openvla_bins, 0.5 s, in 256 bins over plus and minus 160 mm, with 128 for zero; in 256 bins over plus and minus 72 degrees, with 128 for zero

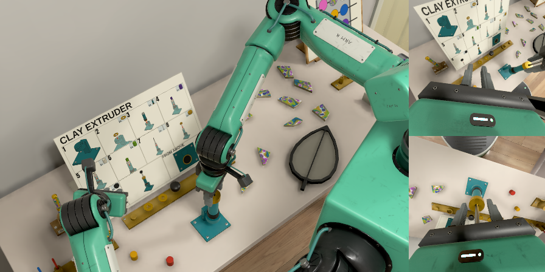R 24 152 1274, 0 63 78, -46 69 -56, 48. L -220 138 1161, 9 -9 99, 99 8 -8, 20. Base. Camera 2044, 0 -63 -78

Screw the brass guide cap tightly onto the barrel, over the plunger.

128 128 128 128 62 47 111 128 128 128 128 128 128 46 128 128 128
